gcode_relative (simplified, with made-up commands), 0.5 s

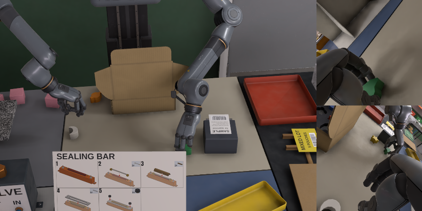R 465 -226 145, 0 0 -100, 7 100 0, 28, tips 17 24 124, 25 69 125, 6 69 125, -13 40 67. L 572 174 31, -1 0 -100, -91 41 1, 27, tips 17 -25 123, 26 -69 124, 6 -68 124, -13 -41 57. Base. Camera 1887 3 1256, -79 5 -61, 8 100 -2

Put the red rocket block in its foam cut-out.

T1 G91 G1 X0.0 Y0.0 Z0.0 A0.0 B0.0 C0.0 S28.2
T2 G91 G1 X-7.3 Y13.3 Z55.1 A0.0 B-0.1 C-5.7 S12.3
T2 M100 (ring) -0.1 -1.0 -0.7
